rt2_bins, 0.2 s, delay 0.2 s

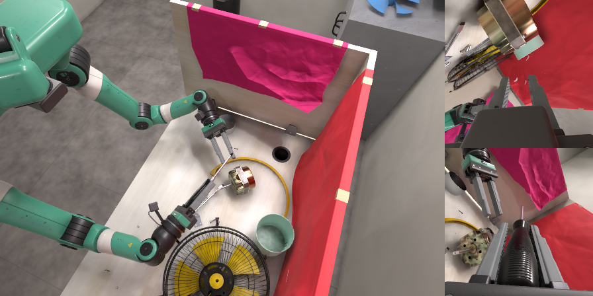R 473 94 935, 26 96 6, 54 -20 82, 32. L 481 229 882, 71 -68 -18, 68 58 45, 28. Base. Camera 641 -187 1714, -20 46 -86, 92 39 0

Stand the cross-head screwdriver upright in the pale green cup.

0 128 128 128 128 129 128 183 126 119 137 70 157 117 166 128 128 128
